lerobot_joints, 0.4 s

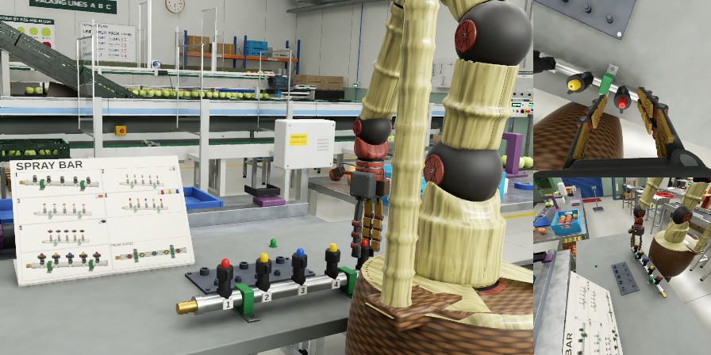R joints 11 -10 38 126 0 26 144, 344 -62 959, 0 0 -100, 41 -91 0, 63. Torso joints 263. Base. Camera -601 763 1337, 85 -50 -18, -50 -87 4
{"j1.pos": 11.4, "j2.pos": -10.2, "j3.pos": 38.3, "j4.pos": 126.4, "j5.pos": -0.1, "j6.pos": 25.5, "j7.pos": 144.3, "grip.pos": 48, "t1.pos": 263.5, "forward.pos": 0.0, "left.pos": 0.0, "turn_left.pos": 0.0}

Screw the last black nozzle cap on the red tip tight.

{"j1.pos": 11.4, "j2.pos": -10.3, "j3.pos": 38.2, "j4.pos": 126.7, "j5.pos": -0.6, "j6.pos": 25.4, "j7.pos": 96.2, "grip.pos": 48, "t1.pos": 263.5, "forward.pos": 0.2, "left.pos": 0.0, "turn_left.pos": 0.0}
